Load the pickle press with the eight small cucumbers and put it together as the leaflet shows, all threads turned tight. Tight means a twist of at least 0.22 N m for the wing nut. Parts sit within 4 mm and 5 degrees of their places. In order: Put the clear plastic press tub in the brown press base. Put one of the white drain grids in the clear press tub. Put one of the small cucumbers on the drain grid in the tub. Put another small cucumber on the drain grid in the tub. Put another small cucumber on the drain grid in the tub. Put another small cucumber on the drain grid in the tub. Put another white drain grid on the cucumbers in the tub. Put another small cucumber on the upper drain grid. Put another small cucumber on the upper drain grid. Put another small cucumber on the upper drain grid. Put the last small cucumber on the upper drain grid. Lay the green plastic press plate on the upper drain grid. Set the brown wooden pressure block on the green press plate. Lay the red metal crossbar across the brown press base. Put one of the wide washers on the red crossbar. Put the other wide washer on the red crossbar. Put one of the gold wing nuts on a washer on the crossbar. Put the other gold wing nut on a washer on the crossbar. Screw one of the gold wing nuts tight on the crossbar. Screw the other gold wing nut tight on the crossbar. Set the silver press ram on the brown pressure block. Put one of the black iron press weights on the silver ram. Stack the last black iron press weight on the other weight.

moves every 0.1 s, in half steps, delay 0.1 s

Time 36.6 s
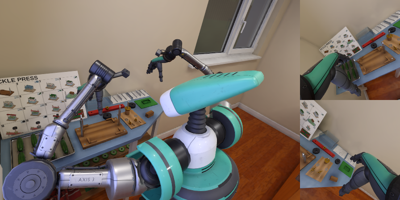C531 R522599477500600500437500577096t515488623i521606624m504606625r487607622l472604602e612593468 L458608396500600500563500423096t515512623i521394624m504394625r487393622l472396602e448601306

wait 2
Ri501500500r500489501l500498501
Ri502500500m501500500r500458494l502476507
Ri502500500m502500500r502437467l506446496
Rm502500500r503450448l507439468
Rl505462455
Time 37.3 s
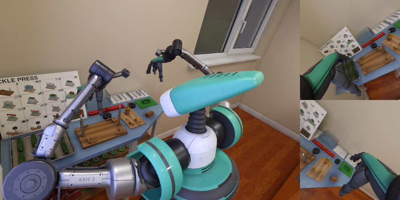C531 R522599477500600500437500577096t515488623i523605624m505606625r488562613l474576609e612593468 L458608396500600500563500423096t515512623i521394624m504394625r487393622l472396602e448601306

Rl501489465
Rl500500486
Ri500498501r500501495l500501494
R488506501t500506501i500491501m500494500 L490498493500502500500
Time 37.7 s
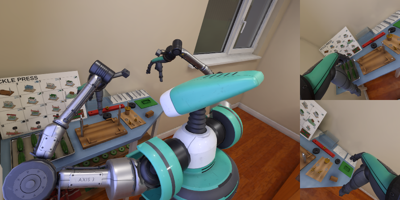C531 R522599477500600500437500577096t515488623i523606624m506606625r490539571l478538563e612593468 L458608396500600500563500423096t515512623i521394624m504394625r487393622l472396602e448601306

R470518506502500502500t500511501i500486501m500488500 L473494483500504500500
R444534509506502504500t500511501i501488500m500488500r500500499 L448488471500506500500
R423546514508504506500t500512500i501490500m500488500 L428484458500510500500
R411554515508504506500t500513500i500489500m500488500 L415482449500512500500
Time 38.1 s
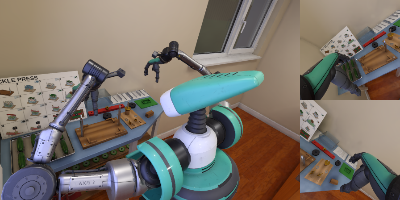C531 R516603478498600501437498578081t515498624i523592626m506596625r490540566l478539560e608593469 L452607393500600500561500421096t515512623i521394624m504394625r487393622l472396602e449603302

R409556515508502506500t500512500i500489500m500488500 L413482447500514500500
R409556517508502508500t500513500i500489500m500488500 L415484449500514500500
R409556517508504508500t500511500i500488500m500488500 L419486450500512502500
R409558517508504508500t500510500i500494500m500488500 L440500463500508502500
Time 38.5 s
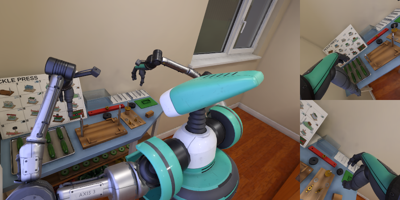C531 R496615482495600507439491579052t515512624i524579626m506581625r490540566l478539560e595596469 L434603382501600500553500415096t515512623i521394624m504394625r487393622l472396602e452608295

R409556517508504508500t500508500i500494500m500495500 L467522480500504500500
R409556517508502508500t500502500m500496500 L488524493
R409556517508502508500t500503500i500498500 L498512498
R409556517510504507500t500503499i500497499m500496499r500500499l500500499
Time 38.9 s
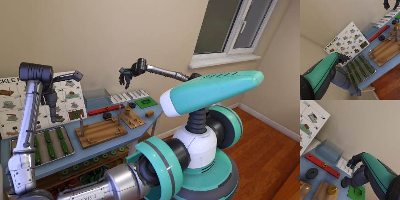C531 R476627486491599513442484580032t515523624i524570626m506571625r490540566l478539560e579600467 L425606377501600500549500413096t515512623i521394624m504394625r487393622l472396602e453610292

R407556517510504507500t500502500i500500499m501500500r499500500
R407556517510504507500i500501500m500501500r499500500
R407556517510504507500r500500501l501500500
R411554517510502507500
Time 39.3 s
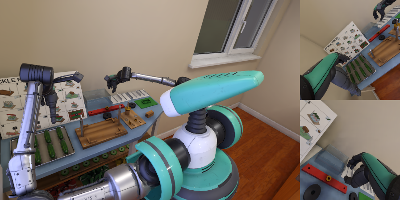C531 R456639490487597519444477580029t515525624i524569625m506569625r490540566l478539559e562606460 L425606377500600500550500413096t515512623i521394624m504394625r487393622l472396602e454610291

R415554517508502508500
R437552512506502508500
R466546506
R488532505r500500499
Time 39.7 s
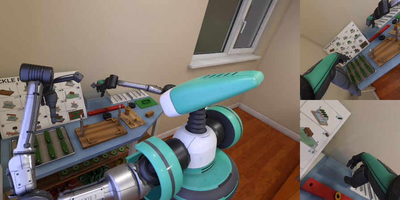C531 R438653493484595525447470579030t515525624i524570625m506570625r490540567l479539559e543615444 L425606377500600500550500413096t515512623i521394624m504394625r487393622l472396602e454610291

hold
hold
R502498500
hold
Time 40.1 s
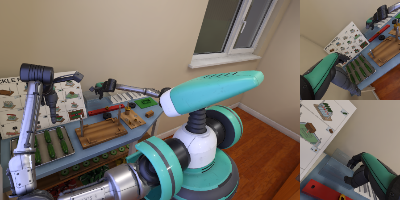C531 R437656493483595525447469579030t515524624i524570625m506570625r490540566l479539559e543616444 L425606377500600500550500413096t515512623i521394624m504394625r487393622l472396602e454610291

hold
R500502500
R502512500500504500500
R504526500500506500500
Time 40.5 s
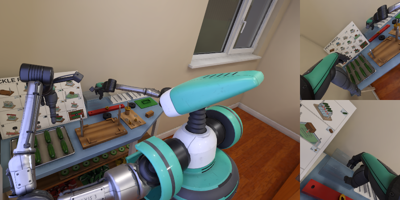C531 R437657493483595526448469580030t515524624i524570625m506570625r490540566l479539559e543616443 L425606377500600500550500413096t515512623i521394624m504394625r487393622l472396602e454610291

R504534500
R502536500
R502534500
R502528498
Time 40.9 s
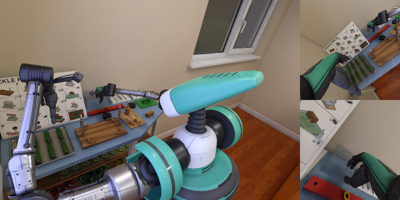C531 R438664494483595526450469581030t515524624i524570625m506570625r490540566l479539559e542620443 L425606377500600500550500413096t515512623i521394624m504394625r487393622l472396602e454610291

R500518498
R500506500
hold
Rt500503500i500497500m500497500
Rt500505500i500495500m500495500
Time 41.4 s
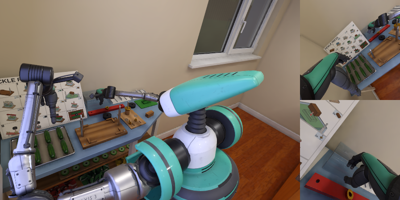C531 R438667493483595526450469581030t515525624i524570625m506570625r490540566l479539559e542621443 L425606377500600500550500413096t515512623i521394624m504394625r487393622l472396602e454610291

Rt500505500i500495500m500495500
Rt500505500i500495500m500495500
Rt500504500i500495500m500495500
Rt500504500i500495500m500495500
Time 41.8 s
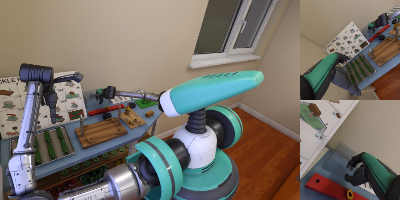C531 R438666493483595526450469581018t515531624i524563626m506563625r490540566l479539559e542621443 L425606377500600500550500413096t515512623i521394624m504394625r487393622l472396602e454610291

Rt500504500i500494500m500495500
Rt500504500i500494500m500495500
Rt500505500i500494500m500495500
Rt500505500i500494500m500499500
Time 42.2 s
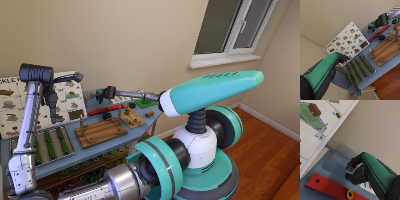C531 R438666493483595526450469581005t515536625i524556626m506557626r490540566l479539559e542621443 L425606377500600500550500413096t515512623i521394624m504394625r487393622l472396602e454610291

Rt500505500i500494500
Rt500505500i499498500
Rt500504498i499496498m500497499
Rt501508497i498494497m500495498r500500497l500501498
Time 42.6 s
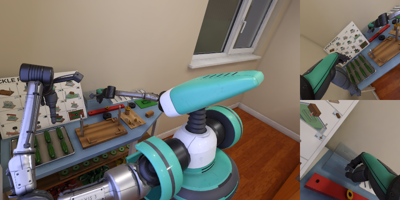C531 R438666493484595526450469581001t515539625i524554626m506556625r490540566l479539559e542621443 L425606377500600500550500413096t515512623i521394624m504394625r487393622l472396602e454610291

Rt501508496i498493497m500494498l501500497
Rt501509497r500500497l501500497
Rr500500497l501500498
Rr500500497l500500498
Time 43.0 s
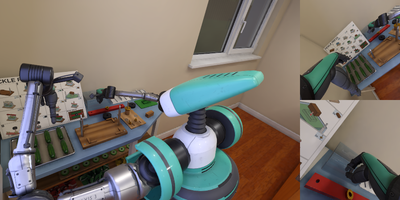C531 R438667493484595526450469581000t515539624i524553626m506554625r490540563l479539556e542621443 L425606377500600500550500413096t515512623i521394624m504394625r487393622l472396602e454610291

Rr500500497l500500498
hold
Rr500501497l500501498
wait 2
Rr499501498l500501498
hold
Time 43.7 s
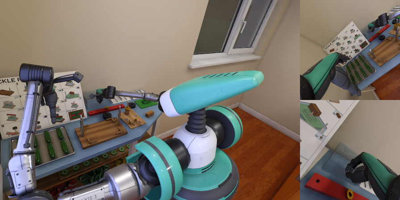C531 R438667493484595526449469581000t515539624i524553626m506554625r490541557l478541552e542621443 L425606377500600500550500413096t515512623i521394624m504394625r487393622l472396602e454610291

hold
R502498500r500502499l500501499
hold
hold
R502474498
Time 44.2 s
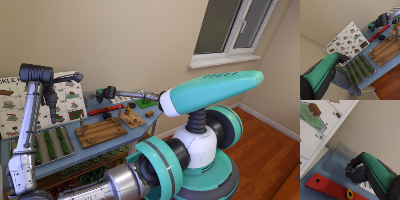C531 R438667493484595526449469581000t515539624i524552626m506554625r490543556l478542550e543621443 L425606377500600500550500413096t515512623i521394624m504394625r487393622l472396602e454610291

R506450494
R523432475
R540426454
R542436456t502509497i499495499
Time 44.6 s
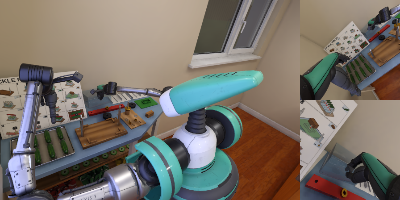C531 R442654488483595526449469581000t514539624i523552625m506555626r490543556l478542550e549613451 L425606377500600500550500413096t515512623i521394624m504394625r487393622l472396602e454610291

R530456466
R513478481
R504492494500500498500
hold
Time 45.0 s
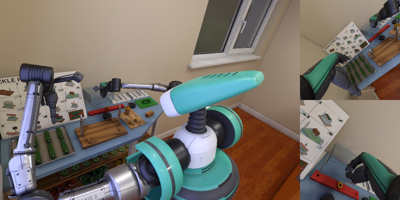C531 R446648484483595526450469581000t514538624i524552626m506555626r490543556l478542550e553609454 L425606377500600500550500413096t515512623i521394624m504394625r487393622l472396602e454610291

hold
hold
R500500500 L502500500
Re500498496 Le504492496
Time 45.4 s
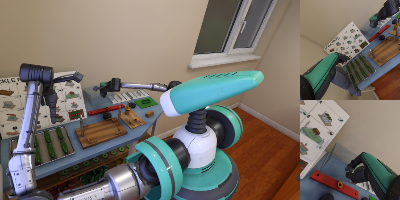C531 R446648484484595526449470581000t514538624i524552626m506555626r490543556l478542550e553609454 L425606377500600500550500413096t515512623i521394624m504394625r487393622l472396602e454610291

Rt503510497i499496498 L500502500
R500498498e499488490 Le509480487
Re499486486 Le511476483
Re499478484 Le513468481
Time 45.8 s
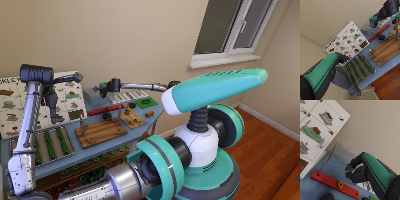C531 R446649484484595526449470581001t515538624i524553626m506555626r490543556l478542550e553609453 L425606377500600500550500413096t515512623i521394624m504394625r487393622l472396602e455608290

Re499482482 Le513468481
Re499478480 Le515466481
Re499476478 Le513464481
Re497480478 L500502500e513464481
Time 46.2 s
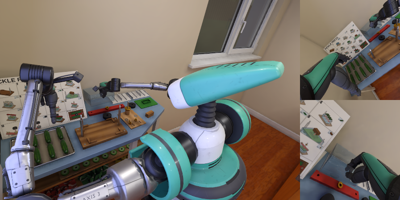C531 R446649484484595526449470581000t515538624i524553626m506555626r490543556l478542550e552604449 L425606377500600500550500413096t515512623i521394624m504394625r487393622l472396602e457601286

Re497480476 Le513462483
Re497478476 Le513462483
Re497478474 Le511462485
R500498498e495482474 Le509464487
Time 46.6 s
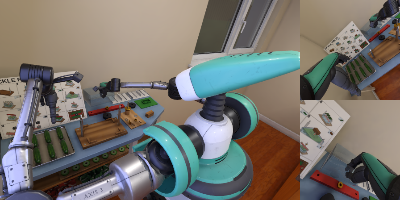C531 R446649484484595526449470581000t515538624i524553626m506555626r490543556l478542550e551598442 L425607377501600500549500413096t515512623i521394624m504394625r487393622l472396602e461591281

R502496500e497484478 L500498498e509468489
Re497488482 L500498498e508474492
R500496500502500502500e497490484 L500496500500500502500e506480494
Re497492488 Le504486496
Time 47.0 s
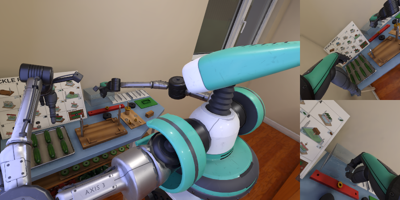C531 R446648484484595526449469581000t515538624i524553626m506555626r490543556l478542550e550595438 L425606377500600500550500413096t515512623i521394624m504394625r487393622l472396602e462585279

hold
hold
hold
hold
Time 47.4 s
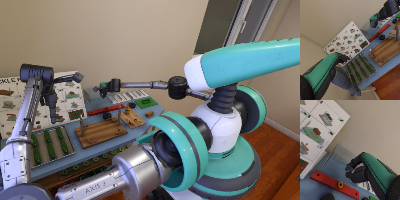C531 R446649484484595526449469581000t515538624i524553626m506555626r490543556l478542550e550595437 L425607377500600500550500413096t515512623i521394624m504394625r487393622l472396602e462584279

hold
hold
R502474498
R502452498e509486514
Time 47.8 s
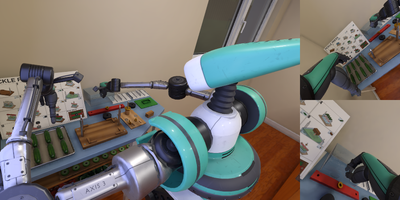C531 R446648484484595526449469580000t515538624i524553626m506555626r490543556l478542550e550595437 L425606377500600500550500413096t515512623i521394624m504394625r487393622l472396602e462585279

R506432494e513478521
R509422485t503510497i499496499m499495497e519464525
R517418473e526452531
R526426459e526450531
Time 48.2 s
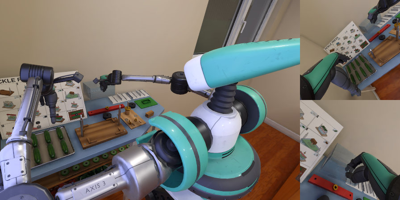C531 R447634481484595527449469580000t515538624i524553626m506555625r490543556l478542550e553590441 L425606377500600500550500413096t515512623i521394624m504394625r487393622l472396602e462584279

R537440440e534458532
R544452423500500498500
R549468415
R551480411502500496500
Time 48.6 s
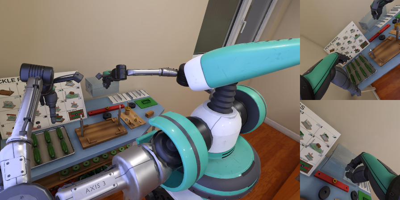C531 R455622468484595527449469580000t515538624i524553626m506554625r490543556l478542550e560580448 L425606377500600500550500413096t515512623i521394624m504394625r487393622l472396602e462584279

R551486409
R551488407
R549488407
R545486407500500496500
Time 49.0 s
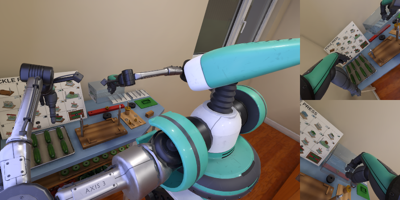C531 R466619448485595528449468580000t515538624i524553626m506554625r490543556l478542550e564576451 L425606377500600500550500413096t515512623i521394624m504394625r487393622l472396602e462584279

R527482404502500494500
R505482402
R485494405502500496500
R476512419502500494500e445516449
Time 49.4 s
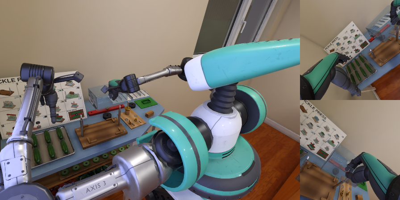C531 R470616428487595528448469580000t515538624i524553626m506554625r490543556l478542550e560572446 L425606377500600500550500413096t515512623i521394624m504394625r487393622l472396602e462584279

R481544453e462538468
R491570488e481548489
R496584508e494550500
R499584512e500562504
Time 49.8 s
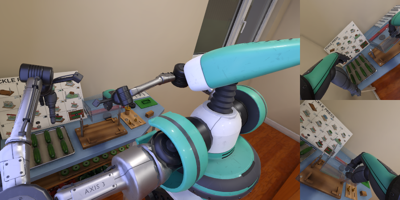C531 R466627420490595529447470580000t515538624i524553626m506554625r490543556l478542550e552579439 L425606377500600500550500413096t515512623i521394624m504394625r487393622l472396602e462584279

R501582510e502568504
R500580508e504568502
R498566506e506556500
R498546506e504532498
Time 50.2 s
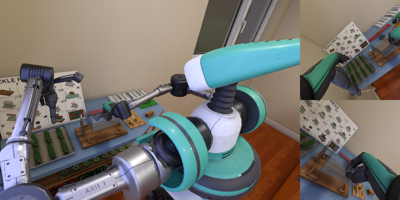C531 R466647423490595529447470580000t515538624i524553626m506554625r490543556l478542550e552595440 L425606377500600500550500413096t515512623i521394624m504394625r487393622l472396602e462585279

R500524504
hold
hold
hold
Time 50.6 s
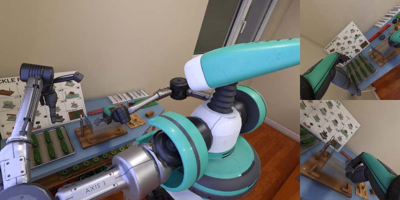C531 R466650423490595529447470580000t515538624i524553626m506554625r490543556l478542550e553597440 L425606377500600500550500413096t515512623i521394624m504394625r487393622l472396602e462584279

hold
R492506498496506498500
R484516499494512494500
R486520499496510494500
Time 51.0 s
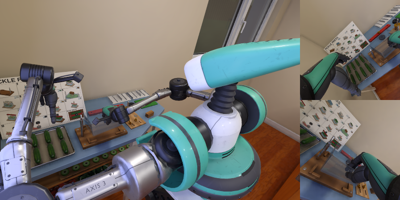C531 R465651423492596527449473582000t515538624i524553626m506554625r490543556l478542550e552597439 L425606377500600500550500413096t515512623i521394624m504394625r487393622l472396602e462584279

R494518498
R492510494
R488504493500500502500t501510497m500496498
R494506498496500508500
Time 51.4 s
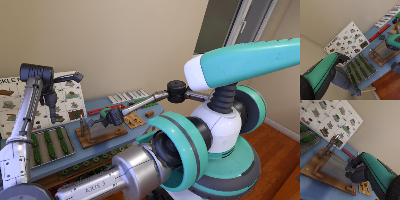C531 R462655422495596526451475584000t515539624i524553626m506555625r490543556l478542550e549600434 L425606377500600500550500413096t515512623i521394624m504394625r487393622l472396602e462584279

R504510506493498512500
R505508514
R501504514498500504500
R504508504506500508500e506520502
